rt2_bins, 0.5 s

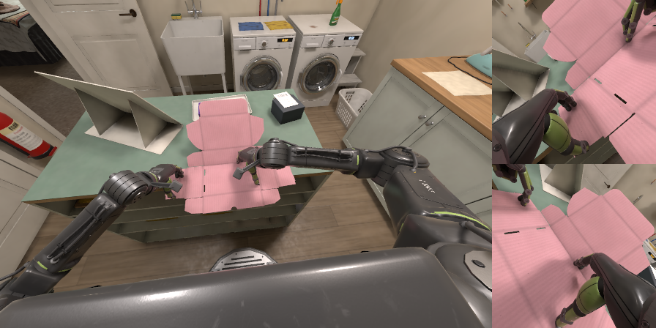R 429 -52 871, -1 -1 -100, 89 45 -1, 96, tips 15 -12 123, 23 105 124, 6 106 125, -10 40 66, -22 39 59. L 399 215 867, 1 -1 -100, -99 13 -2, 70, tips 15 -4 124, 24 -89 125, 6 -87 125, -10 -40 66, -21 -39 59. Base. Head -6 55. Camera 91 -9 1403, 57 -6 -82, -11 -99 0

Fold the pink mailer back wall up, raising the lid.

0 135 136 172 130 126 131 32 128 134 128 129 125 128 129 121 128 128 128 128 128 128 128 128 128 126 128 128 128 80 128 127 128 128 128 128 129 126 128 128 128 128 128 128 128 128 128 128 128 128
